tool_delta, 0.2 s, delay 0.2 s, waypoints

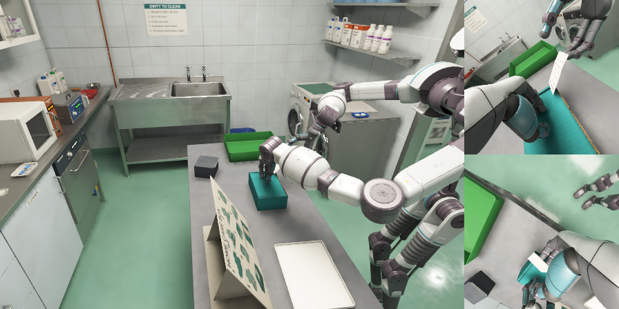R 299 654 1186, -92 36 -17, 36 93 3, 60, tips 21 20 153, 30 102 154, 6 97 154. L 176 749 1082, 1 100 -4, 14 -4 -99, 26, tips 22 -34 153, 30 -81 154, 6 -80 154. Base. Camera 843, 0 50 87, 100 -1 0

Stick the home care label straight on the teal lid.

R500501502500500500536t500482500i500523498m500517500 L499502508498500499502t500500500i500498501m500498501 B500500500
